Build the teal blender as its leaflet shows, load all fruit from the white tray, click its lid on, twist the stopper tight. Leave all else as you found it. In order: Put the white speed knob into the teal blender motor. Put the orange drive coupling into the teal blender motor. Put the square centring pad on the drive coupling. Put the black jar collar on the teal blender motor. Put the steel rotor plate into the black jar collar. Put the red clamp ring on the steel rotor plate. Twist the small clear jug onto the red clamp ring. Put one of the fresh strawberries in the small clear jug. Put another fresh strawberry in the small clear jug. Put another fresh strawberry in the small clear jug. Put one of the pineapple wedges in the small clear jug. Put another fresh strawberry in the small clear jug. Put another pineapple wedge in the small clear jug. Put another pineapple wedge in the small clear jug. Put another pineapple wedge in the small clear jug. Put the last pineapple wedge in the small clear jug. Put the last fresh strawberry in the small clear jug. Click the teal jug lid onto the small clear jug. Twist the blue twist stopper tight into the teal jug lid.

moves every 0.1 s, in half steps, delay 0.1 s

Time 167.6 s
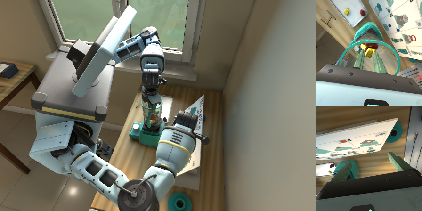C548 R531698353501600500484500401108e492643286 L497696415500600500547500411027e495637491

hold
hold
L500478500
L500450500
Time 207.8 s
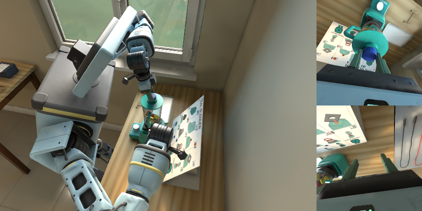C548 R508697338500600500480500402066e475646268 L498673415526597498506500600040e485616491

L500502500502538501500
L500502500500538500500
L500502500500538500500
L500502500502538501500
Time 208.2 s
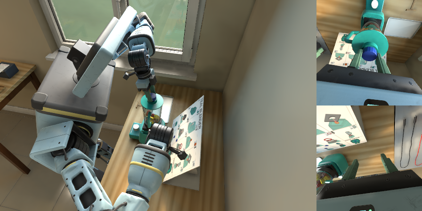C548 R508697338500600500480500402066e475646268 L498673414524597491535500594040e485620496

L500502500502538501500
L500502500500538500500
L500502500501538498500e503518515
L500502500503538500500
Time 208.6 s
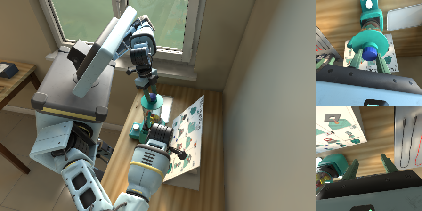C548 R508697338500600500480500402066e475646268 L498673414521597484560500580040e486625499

L500502500503538500500
L502502501501538498500
L502502501501538498500e501514508
L500502500501538498500
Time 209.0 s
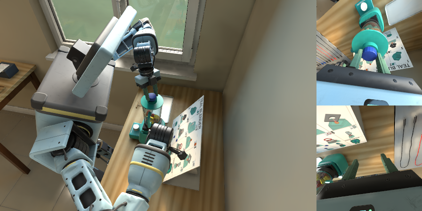C548 R508697338500600500480500402066e475646268 L498673414515597479581500559040e487629502

L500502500501538498500
L502502501501538498500
L502502501501538498500
L500502500501538498500
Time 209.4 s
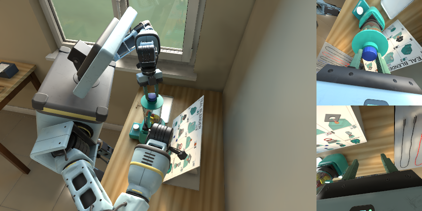C548 R508697338500600500480500402066e475646268 L498673414508596475594500533040e487633503

L500502500501538498500
L502502501501538498500e505512497
L502504501501538498500
L500504500501538498500
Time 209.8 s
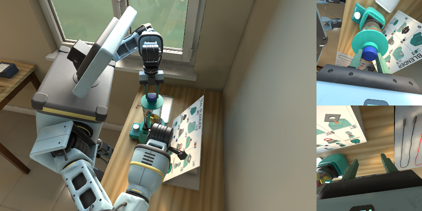C548 R508697338500600500480500402066e475646268 L498673414501596474600500504040e489637503

L502504501501538498500
L502504501501538498500
L502504501501538498500e507506492
L500504500503538497500
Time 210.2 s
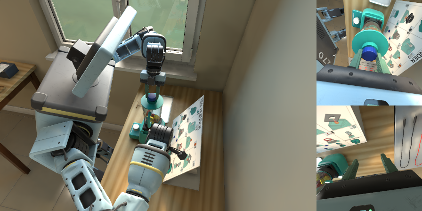C548 R508697338500600500480500402066e475646268 L498673414493596474597500475040e491640502

L499504502503536497500
L502504501501532498500
L502504501500526497500
L502504501500524497500
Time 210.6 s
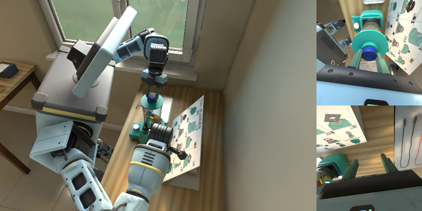C548 R508697338500600500480500402066e475646268 L497673414488597477589500454040e492642499

L502504501501524498500
L502504501500526497500
L500504500500526497500
L502506501501526498500
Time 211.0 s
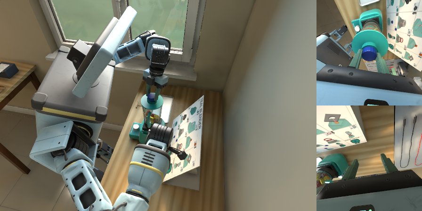C548 R508697338500600500480500402066e475646268 L497673414483597480577500436040e494643498

L502506501500524497500
L500506500500514497500
L500506500500508500500
hold
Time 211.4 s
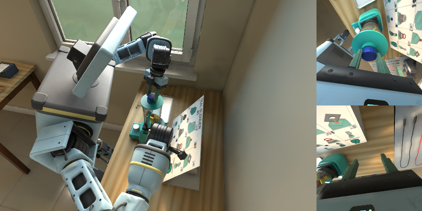C548 R508697338500600500480500402066e475646268 L498674414482597482569499428040e495645496

hold
L500506500501508498500
L500506500501512498500
L500506500500512500500
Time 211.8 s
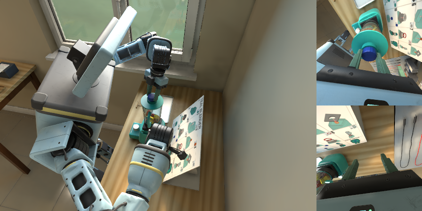C548 R508697338500600500480500402066e475646268 L498674414482597482567499426040e495645496

hold
hold
L500502500
L500500500503502500516
